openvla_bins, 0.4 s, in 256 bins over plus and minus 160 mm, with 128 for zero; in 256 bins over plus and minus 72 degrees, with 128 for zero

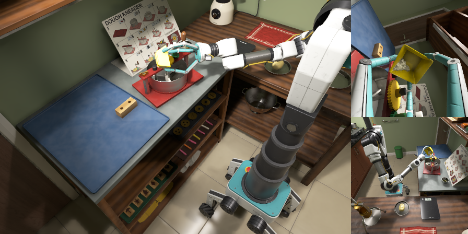R -46 -249 1017, -96 22 -15, -20 -97 -10, 84, tips 0 -43 199, 44 26 199, -44 25 199. Base. Camera 1677, -5 -63 -78

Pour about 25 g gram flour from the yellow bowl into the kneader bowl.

132 128 130 126 122 134 101 128 128 128 128 128 128 128 128 128 128 128 128
